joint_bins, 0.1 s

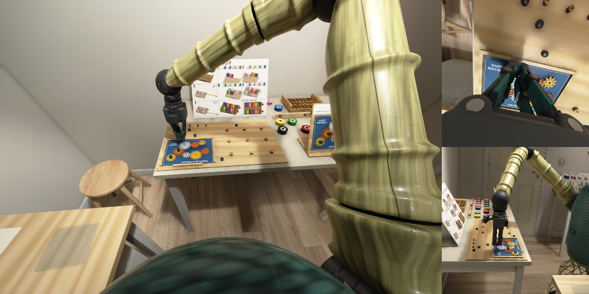R joints 132 12 48 103 -50 -58 73, 684 62 858, 0 0 -100, -17 -99 0, 8. Torso joints 448. Camera 130 -16 1300, 70 -13 -70, -19 -98 0

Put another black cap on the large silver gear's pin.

130 128 127 133 127 131 132 0 128
